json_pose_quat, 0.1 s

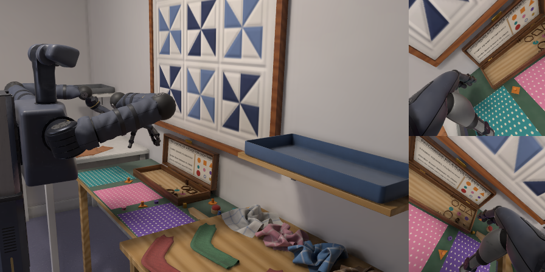R 438 63 283, 0 0 -100, 100 0 0, 96, tips 15 -12 123, 21 106 124, 4 106 125, -13 107 122, -28 104 102. L 404 460 272, 0 0 -100, -100 0 0, 96, tips 15 12 123, 21 -106 124, 4 -106 125, -13 -107 122, -28 -104 102. Base. Camera -158 -1479 705, 49 84 -23, 86 -50 1
{"right": {"position": [0.438, 0.063, 0.283], "rotation": [0.001, -0.707, -0.707, 0.002], "gripper": 0.096, "thumb": [0.015, -0.012, 0.123], "index": [0.021, 0.106, 0.124], "middle": [0.004, 0.106, 0.125], "ring": [-0.013, 0.107, 0.122], "little": [-0.028, 0.104, 0.102]}, "left": {"position": [0.404, 0.460, 0.272], "rotation": [0.001, 0.707, -0.707, 0.000], "gripper": 0.096, "thumb": [0.015, 0.012, 0.123], "index": [0.021, -0.106, 0.124], "middle": [0.004, -0.106, 0.125], "ring": [-0.013, -0.107, 0.122], "little": [-0.028, -0.104, 0.102]}, "base": [0.000, 0.000, 0.000]}

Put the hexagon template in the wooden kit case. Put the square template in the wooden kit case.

{"right": {"position": [0.436, 0.063, 0.284], "rotation": [0.000, -0.707, -0.707, 0.000]}, "left": {"position": [0.402, 0.460, 0.273], "rotation": [0.000, 0.707, -0.707, 0.000]}, "base": [0.011, 0.000, 0.032]}
